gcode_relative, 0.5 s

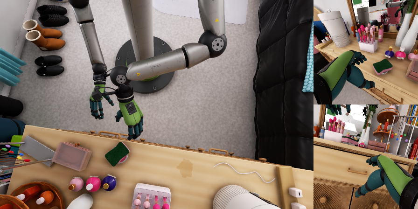R 516 -162 128, 73 28 -62, 68 -30 66, 96, tips 15 -12 123, 21 106 124, 4 106 126, -13 107 121, -28 104 102. L 623 -29 360, 41 -31 -86, -77 -62 -15, 75, tips 15 -1 125, 21 -92 126, 4 -92 125, -13 -93 121, -27 -93 108. Camera 664 97 1132, -18 0 -98, -1 100 0

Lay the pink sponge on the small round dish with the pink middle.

M2
